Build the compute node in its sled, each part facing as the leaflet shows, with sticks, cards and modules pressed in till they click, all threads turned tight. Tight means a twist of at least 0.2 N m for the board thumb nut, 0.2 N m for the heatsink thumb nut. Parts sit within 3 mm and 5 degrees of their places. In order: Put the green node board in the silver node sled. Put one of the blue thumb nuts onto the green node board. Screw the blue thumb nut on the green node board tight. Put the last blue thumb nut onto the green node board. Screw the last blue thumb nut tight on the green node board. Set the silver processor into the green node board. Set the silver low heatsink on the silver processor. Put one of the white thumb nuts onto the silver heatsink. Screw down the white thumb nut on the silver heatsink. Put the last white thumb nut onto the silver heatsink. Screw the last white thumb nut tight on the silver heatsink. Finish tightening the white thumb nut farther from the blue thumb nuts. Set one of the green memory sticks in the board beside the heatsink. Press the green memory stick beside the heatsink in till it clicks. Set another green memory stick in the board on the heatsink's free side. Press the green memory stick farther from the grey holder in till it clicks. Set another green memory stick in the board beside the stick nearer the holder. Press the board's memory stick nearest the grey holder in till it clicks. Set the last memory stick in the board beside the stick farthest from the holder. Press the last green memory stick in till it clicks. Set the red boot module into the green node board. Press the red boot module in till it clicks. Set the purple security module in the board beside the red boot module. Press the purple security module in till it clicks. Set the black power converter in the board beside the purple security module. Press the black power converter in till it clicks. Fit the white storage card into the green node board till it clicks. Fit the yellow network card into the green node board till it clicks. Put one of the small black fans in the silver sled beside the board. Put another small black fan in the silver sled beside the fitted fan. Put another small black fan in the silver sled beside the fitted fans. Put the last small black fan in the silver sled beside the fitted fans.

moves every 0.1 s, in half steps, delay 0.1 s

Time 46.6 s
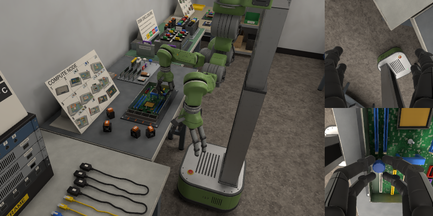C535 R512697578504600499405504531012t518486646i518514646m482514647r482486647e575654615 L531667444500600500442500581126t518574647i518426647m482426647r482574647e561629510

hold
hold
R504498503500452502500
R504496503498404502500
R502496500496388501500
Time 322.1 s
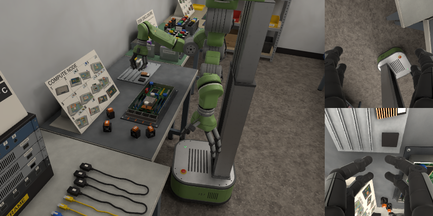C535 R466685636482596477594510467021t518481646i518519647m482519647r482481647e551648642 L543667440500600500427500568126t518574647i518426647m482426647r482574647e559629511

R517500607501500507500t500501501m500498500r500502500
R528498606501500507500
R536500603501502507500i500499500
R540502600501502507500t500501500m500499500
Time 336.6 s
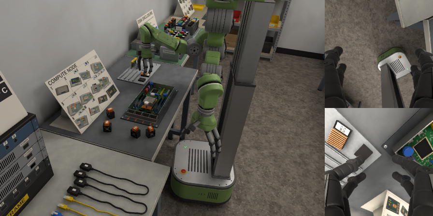C535 R478686630496600491542494409050t518467646i518532647m482535647r482465646e553648638 L543667440500600500427500568126t518574647i518426647m482426647r482574647e559629511

R481504594519570495500i500499500
R483516584517562496500i500499500m500498500r500502500
R488538558512544498500t500501500i500499500m500498500r500502500
R495554531509524499500i500499500m500498500
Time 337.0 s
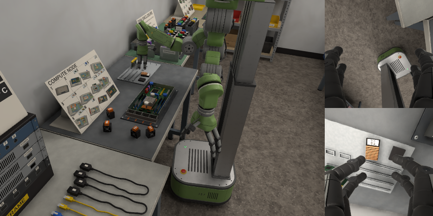C535 R473688650501600505491505401048t518468646i518532647m482533647r482467646e547647641 L543667440500600500427500568126t518574647i518426647m482426647r482574647e559629511

R500550511r500502500
R502534501i500499500
R503516499t500501500m500499500
Rm500499500r500501500
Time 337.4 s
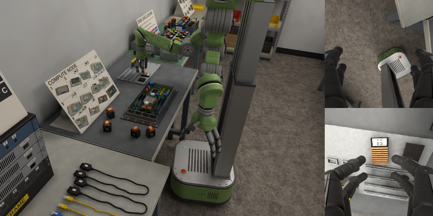C535 R473698654502600509481509402046t518469646i518531647m482531647r482469646e547650642 L543667440500600500427500568126t518574647i518426647m482426647r482574647e559629511

hold
Rm500499500
R501502503
R501512503499498502500
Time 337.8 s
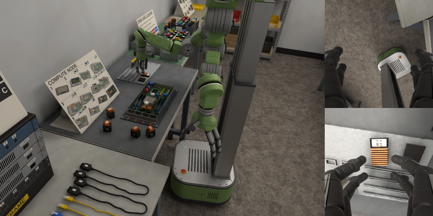C535 R472699654502600509481509402045t518470647i518531647m482530647r482470646e547651642 L543667440500600500427500568126t518574647i518426647m482426647r482574647e559629511

R502522501
R502526501
R502522501
hold
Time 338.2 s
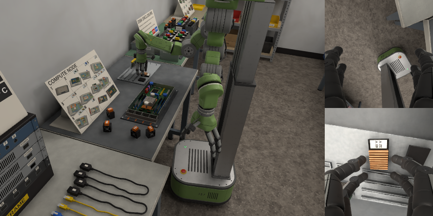C535 R472704654501600509481509402045t518470647i518531647m482530647r482470646e548652642 L543667440500600500427500568126t518574647i518426647m482426647r482574647e559629511

R502502501
Rt500501500i500498500m500498500
Rt500505500i500494500m500495500r500505500
Rm500495500
Rt500505500i500494500m500495500
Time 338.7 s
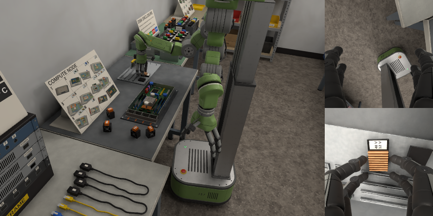C535 R472704654501600509482509402037t518474646i518527647m482527647r482473646e548652642 L543667440500600500427500568126t518574647i518426647m482426647r482574647e559629511

Rt500504500i500495500m500495500r500504500
Rt500502500i500496499m500497499
Rt500514496i500479493m500480493r500519494
Rt500524490i500466484m500467485r500532486
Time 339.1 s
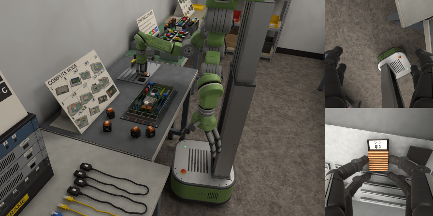C535 R473704654501600509482509402033t518475647i518524647m482524647r482476646e548652642 L543667440500600500427500568126t518574647i518426647m482426647r482574647e559629511

Rt500528487i500461479m500465482r500534482
R501494503t500523490i500467484m500483491r500516492
R502484501t500519493i500473489m500493498r500506498
R502476501t500511497i500482495m500502503r500497503
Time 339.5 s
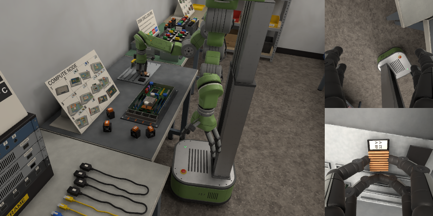C535 R472703654501600509482509402029t518478646i518523646m482505640r482494640e548652642 L543667440500600500427500568126t518574647i518426647m482426647r482574647e559629511

R504474502t500505499i500491498m500510505r500490505
R504482502i500491498r500490504
Rt500505499i500492498m500508503r500491503
Rt500505499
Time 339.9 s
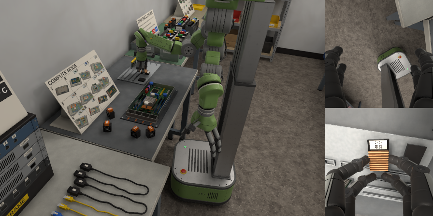C535 R473699654501600509481509402031t518477646i518524647m482513644r482486644e548651642 L543667440500600500427500568126t518574647i518426647m482426647r482574647e559629511

Rm500502501
Rt500505499i500493498m500502500r500498500
Rt500504499i500494498m500503500r500498500
R502494501i500495499m500503501r500497501
R502478501i500494499r500498501
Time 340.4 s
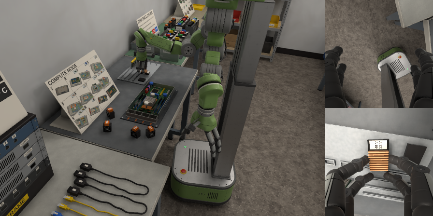C535 R472699654501600509481509402032t518476647i518524647m482517645r482481645e547651642 L543667440500600500427500568126t518574647i518426647m482426647r482574647e559629511

R503458497500496500500t500506499i500491498m500499500r500502500
R508436482498486499500m500497499
R516430459499472497500t500505499i500492498m500498499r500501500
R526456429499454497500t500504499i500493498m500501500r500499500
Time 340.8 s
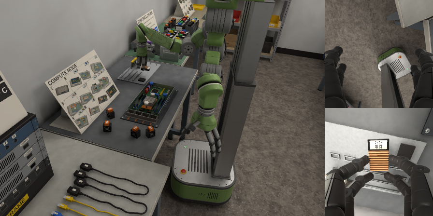C535 R473688651500600508489508401031t518477647i518524647m482517645r482482646e547649641 L543667440500600500427500568126t518574647i518426647m482426647r482574647e559629511

R535484404497438497500i500494498r500498500
R538496397497432497500t500503499m500503501
R538500397497432497500r500498500
R538500397497432497500i500495498
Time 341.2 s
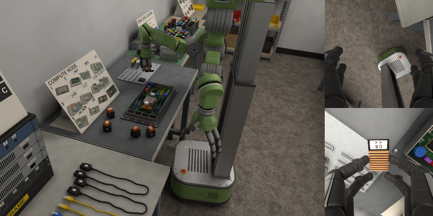C535 R480685630499600508534508406032t518476647i518524647m482518646r482480646e553647636 L543667440500600500427500568126t518574647i518426647m482426647r482574647e559629511

R538500397497432497500i500495499
R537500398497432497500
R537502398496432498500t500505499i500492499m500498500r500502500
R536508400498434499500i500491498m500497499r500503500
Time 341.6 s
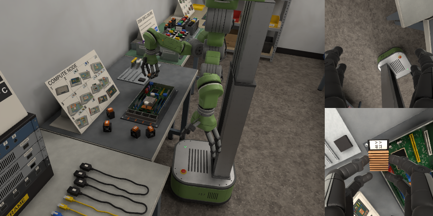C535 R488685607497600506576506435032t518476647i518524647m482519646r482479646e558646632 L543667440500600500427500568126t518574647i518426647m482426647r482574647e559629511

R533520414498442499500i500492498m500498499r500502500e507496483
R521542446498462499500t500504499i500493498m500500499e509506493
R510558476498484499500i500494498m500502500r500499500
R505556493r500498501
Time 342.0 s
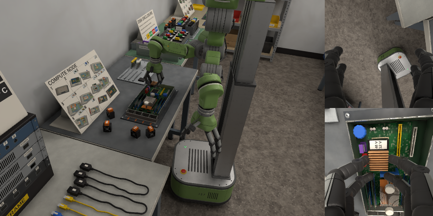C535 R494692592496600505594505467032t518476647i518524648m482517645r482481646e560646628 L543667440500600500427500568126t518574647i518426647m482426647r482574647e559629512

R500538500497500501500t500503499i500495499m500502501
R501520503r500498500
hold
Rr500499500
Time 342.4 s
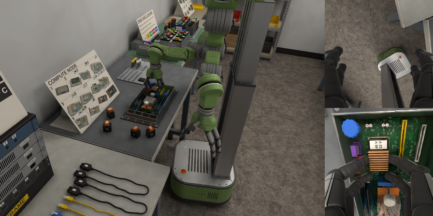C535 R494699591497600504594505467032t518476647i518524648m482519646r482479646e561650629 L543667440500600500427500568126t518574647i518426647m482426647r482574647e559629512

hold
R501500503500500500500
R501504503503500499500i500495498m500501500
R501508503503500497500
R502510501
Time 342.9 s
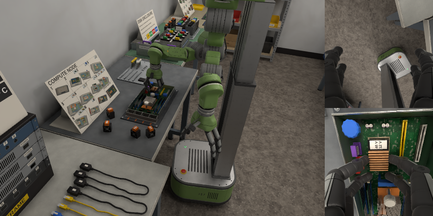C535 R494699591497600504594505467032t518476647i518524648m482520646r482479646e561650629 L543667440500600500427500568126t518574647i518426647m482426647r482574647e559629511

R502510501i500495499
Rt500505498i500492498m500497499r500503499
Rt500506498i500491498m500496499r500504499
R502498501500500500500
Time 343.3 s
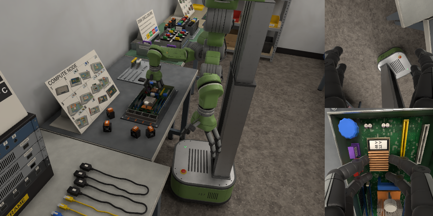C535 R494702591498600505594504467032t518476647i518524647m482520646r482479646e560650628 L543667440500600500427500568126t518574647i518426647m482426647r482574647e559629512

Rt500505499
Rt500503500i500494499
Rt500501500i500499500m500501500r500499500
Rt500499500i500501500m500502500r500498500
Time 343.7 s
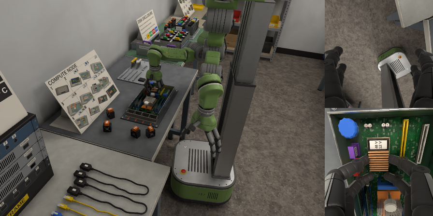C535 R494701591498600505594504467032t518476647i518524647m482517645r482482645e560650628 L543667440500600500427500568126t518574647i518426647m482426647r482574647e559629512

Ri500502499m500503500r500497500
Rt500498499i500502499m500503500r500497500
Rt500498499i500503499m500504500r500496500
Rt500494500i500506500m500509501r500492501
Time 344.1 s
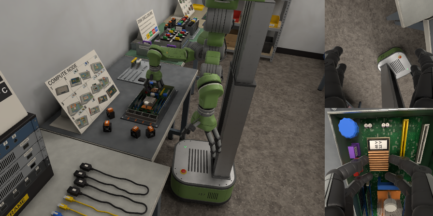C535 R494701591498600505594504467036t518474646i518526647m482520645r482479646e560650628 L543667440500600500427500568126t518574647i518426647m482426647r482574647e559629512

Rt500496500i500505500m500509501r500492501
R501500503i500503500
Rm500504500r500496500
Rr500495500
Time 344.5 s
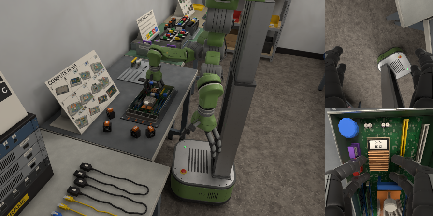C535 R494701591498600505594504467045t518470647i518531647m482528646r482474646e560650628 L543667440500600500427500568126t518574647i518426647m482426647r482574647e559629512

hold
Rr500494501
Rr500494501
Rr500493501
R501496503r500493501
R501486503r500493501
R500480504498500499500r500493501
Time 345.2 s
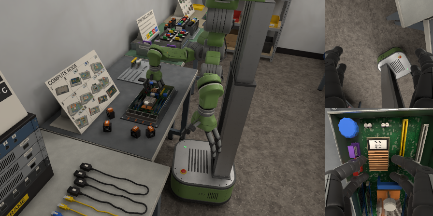C535 R494700591498600505594504467045t518470647i518531647m482530646r482469647e560650628 L543667440500600500427500568126t518574647i518426647m482426647r482574647e559629512

R503482508493500497500r500496501
R503486508491500496500r500499500
R503492508494500498500r500501500
Rr500503499
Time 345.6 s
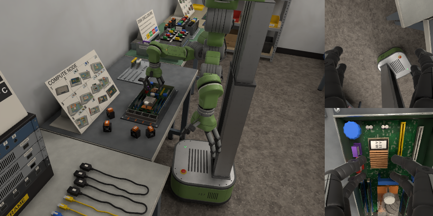C535 R494697592500600501595500468045t518470647i518531647m482530646r482466647e560649629 L543667440500600500427500568126t518574647i518426647m482426647r482574647e559629512

Rr500504500
R502500501
Rr500502500
hold
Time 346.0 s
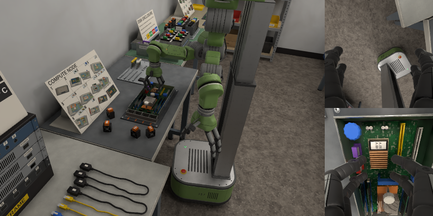C535 R494697592500600501595500468045t518470647i518531647m482530646r482470647e560649629 L543667440500600500427500568126t518574647i518426647m482426647r482574647e559629511

hold
R500500500
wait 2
Rt500501500i500499500r500502500
Rt500505500i500495500m500496501r500505500
Rr500505500
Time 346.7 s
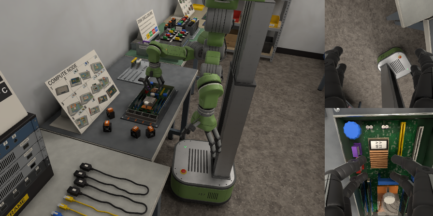C535 R494698592500600501595500468045t518470647i518531647m482530646r482470647e560649629 L543667440500600500427500568126t518574647i518426647m482426647r482574647e559629511

Rt500505500i500495500m500496500r500505500
Rt500505500i500495500m500494500r500505500
Rt500505500i500495500m500494500r500505500
Rt500505500i500495500r500505500
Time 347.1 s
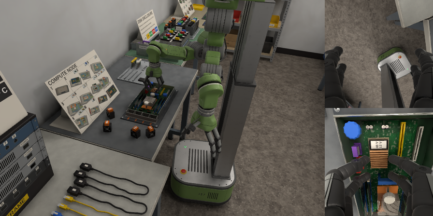C535 R494698592500600501595500468031t518477646i518524647m482524647r482477647e560649629 L543667440500600500427500568126t518574647i518426647m482426647r482574647e559629511

Rt500505500i500495500m500495500r500505500
Rt500505500i500495500m500494500r500505500
Rt500505500i500495500m500494500r500505500
Rt500505500i500495500m500494500r500505500
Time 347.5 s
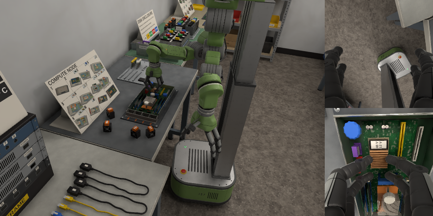C535 R494698592500600501595500468021t518483646i518519647m482519647r482482647e560649629 L543667440500600500427500568126t518574647i518426647m482426647r482574647e559629511

Rt500505500i500495500m500494500r500505500
Rt500505500i500495500m500494500r500506500
Rt500505500i500495500m500494500r500506500
Rt500505500i500495500m500494500r500506500
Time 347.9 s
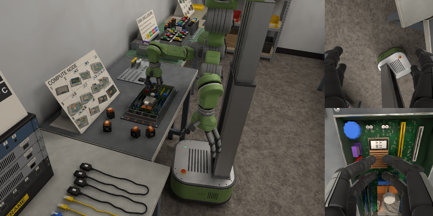C535 R494698592500600501595500468007t518490646i518513647m482511647r482488647e560649629 L543667440500600500427500568126t518574647i518426647m482426647r482574647e559629511

Rt500505500i500495500m500494500r500506500
Rt500504500i500495500r500505500
R503504503i500495499
R503510503t500507497i500489495m500488494r500512494
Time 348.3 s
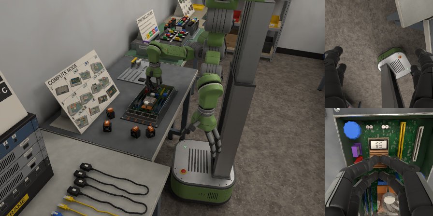C535 R494698592500600501595500468000t518494647i518509647m482507648r482493648e560649629 L543667440500600500427500568126t518574647i518426647m482426647r482574647e559629511

R502516501t500517491i500476486m500474485r500525485
R502522501498500499500t500523486i500468480m500467478r500533478
R504528502t500533475i500455462m500454459r500546460
R506532502t499535473i500453458m500452455r500548456
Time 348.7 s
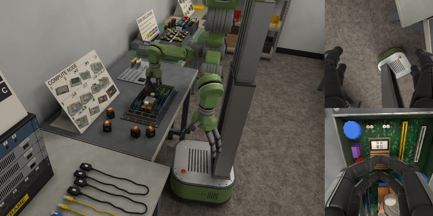C535 R494699592499600500595501468000t519496646i518506646m482505647r482495646e560650629 L544667440500600500427500568126t518574647i518426647m482426647r482574647e559629512

R507534503t499534474i500453459
Ri500453460
hold
hold
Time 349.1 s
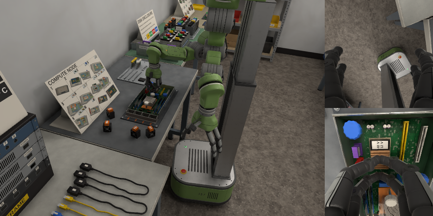C535 R493699592499600501595501468000t519498645i518506645m482505646r482496646e559650629 L544667440500600500427500568126t518574647i518426647m482426647r482574647e559629511

R507524503
R507514503
R507496503
R507478503
R504470502
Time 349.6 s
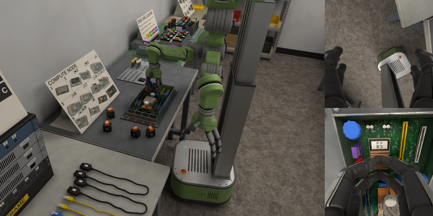C535 R494699592500600501595500468000t519498645i518506645m482505646r482496646e560650629 L543667440500600500427500568126t518574647i518426647m482426647r482574647e559629511

R504474502i500453459
R504486502
hold
hold
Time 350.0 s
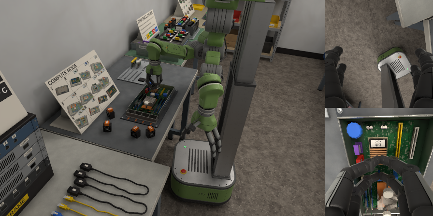C535 R494694592500600500595500468000t518498645i518506645m482505646r482496646e560648629 L543667440500600500427500568126t518574647i518426647m482426647r482574647e559629511

hold
Rt500530477i500456463m500455460r500544461
R500492504t500525483i500462472m500461469r500538470
R501476509t500519487i500470480m500468477r500531478
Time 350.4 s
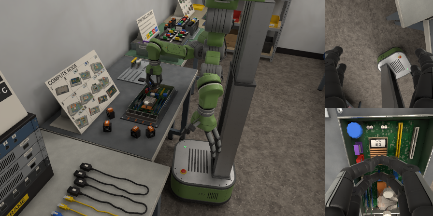C535 R494694592500600500595500468000t518498645i518506645m482505646r482496646e559648629 L543667440500600500427500568126t518574647i518426647m482426647r482574647e559629511

R494470530t500515489i500474483m500473480r500526481
R482474562t500502495i500489493m500489491r500510491
R475484589500502500500t500487500i500509500m500510499r500490499
R472494601t500482502i500517503m500518502r500482502
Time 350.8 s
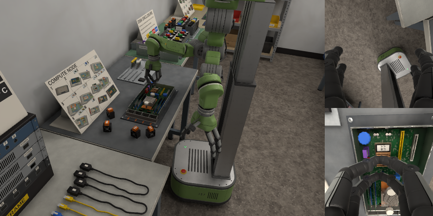C535 R492689599500600500595500468000t519495644i518505645m482505645r482495645e559646631 L543667440500600500427500568126t518574647i518426647m482426647r482574647e559629512

R471500603
R471500603t500492502m500511502r500489502
R472500601t500499500i500503500m500503500r500497500
R471498603502502501500t500502500m500499500r500501500
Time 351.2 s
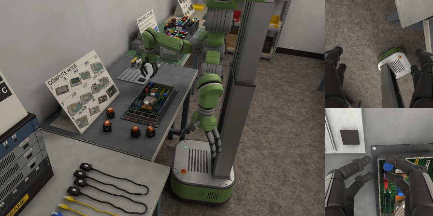C535 R485688621500600499594499467027t519478646i518521647m482521647r482479647e558645635 L543667440500600500427500568126t518574647i518426647m482426647r482574647e559629511

R469498602i500499500
R471500603t500502500i500499500m500498500r500502500
R471500603
R471500603i500498500
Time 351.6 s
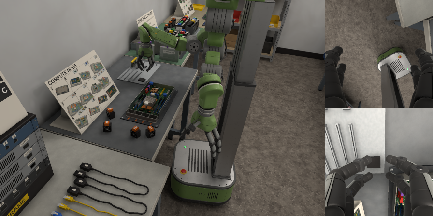C535 R478688643501600499594499466025t519480646i518521647m482520647r482480647e553643640 L543667440500600500427500568126t518574647i518426647m482426647r482574647e559629511

R471498603502502501500t500501500m500499500r500501500
R471498603
R472500601m500499500r500501500
R472500599t500501501i500499500m500499500r500501500
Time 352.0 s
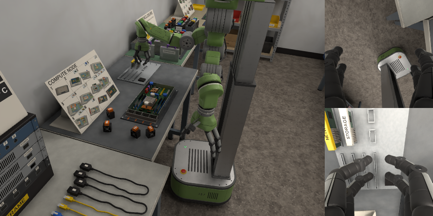C535 R471688665501600499594499465022t519481646i518519647m482519647r482481646e544640647 L543667440500600500427500568126t518574647i518426647m482426647r482574647e559629511

R476500581
R484504556
R494504530
R499500513
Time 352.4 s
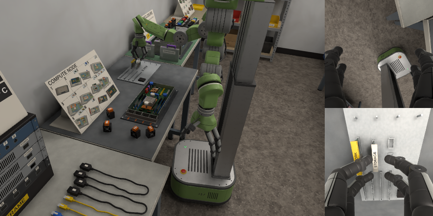C535 R466689683501600499594499465020t519482647i518518647m482518647r482482646e536637655 L543667441500600500427500568126t518574647i518426647m482426647r482574647e559629511

hold
R501500498
R501500498
R500506500
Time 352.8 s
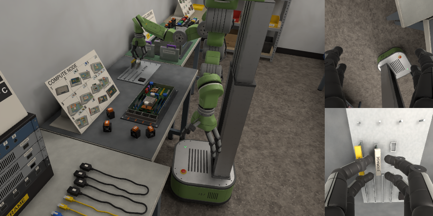C535 R466689684500600500594500465020t519482647i518518647m482518647r482482646e536637655 L543667440500600500427500568126t518574647i518426647m482426647r482574647e559629511

R499518502
R499526502
R500526500
R503520499499500502500
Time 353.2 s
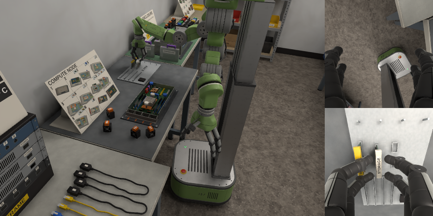C535 R465693684500600500594500465020t519482647i518518647m482518647r482482646e536638656 L543667440500600500427500568126t518574647i518426647m482426647r482574647e559629511

hold
hold
hold
R502500501t500504500i500496500m500497500r500502500
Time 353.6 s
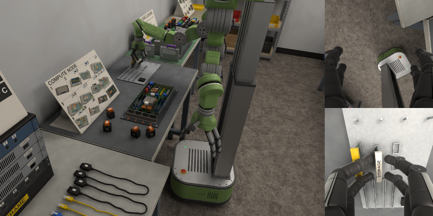C535 R465695684500600500594500465020t519482647i518518647m482518647r482482646e537639655 L543667440500600500427500568126t518574647i518426647m482426647r482574647e559629511

Rt500506500i500494500m500495500r500504500
Rt500506500m500495500r500504500
Rt500506500i500494500m500495500r500504500
Rt500501499i500494499m500495500r500505500
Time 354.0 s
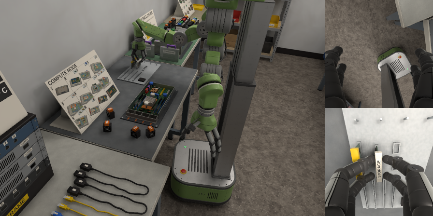C535 R465695684500600500594500465011t519487647i518514647m482515647r482485646e537639655 L543667440500600500427500568126t518574647i518426647m482426647r482574647e559629511

Rt500500499i500499499m500499500
Rr500505500
Rt500508497i500492497m500493497r500506497
Rt500513495i500483493m500484493r500513493
